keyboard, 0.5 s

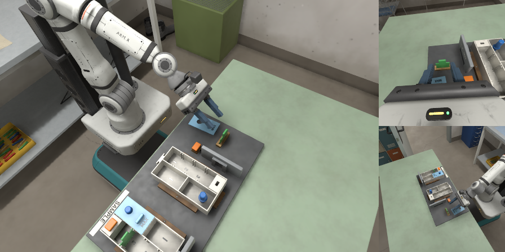R 54 616 430, 65 61 -46, -58 0 -82, 42. Camera 722, -3 83 55, 100 4 0

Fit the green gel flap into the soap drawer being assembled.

> d23 f23 s18 i2 j3 x7
